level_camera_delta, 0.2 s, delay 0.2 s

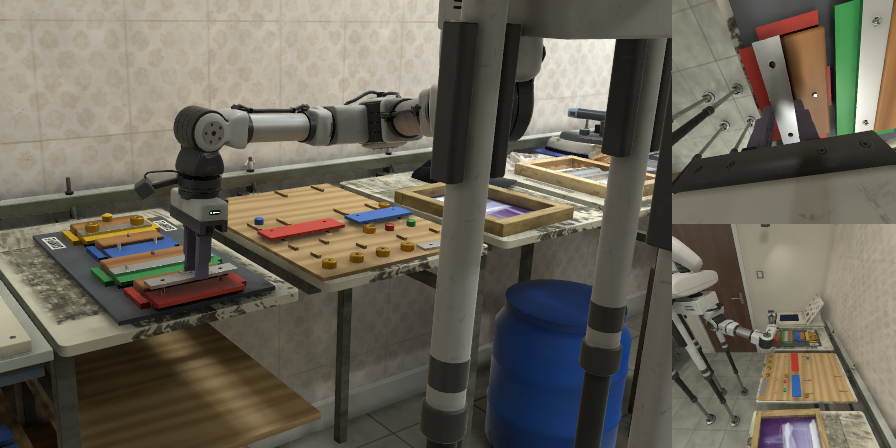R -212 422 1124, -6 100 -2, -58 -1 81, 29. Base. Camera 478, 1 29 96, 100 -3 0

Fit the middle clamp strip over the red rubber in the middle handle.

R499509501500500500472
